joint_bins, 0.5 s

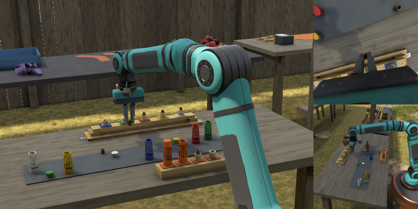R joints -17 16 85 0 78 17, 787 226 83, -1 0 -100, 0 100 0, 11. Camera -786 497 634, 93 -22 -30, -24 -97 -3

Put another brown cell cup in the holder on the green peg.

132 150 92 128 140 124 21
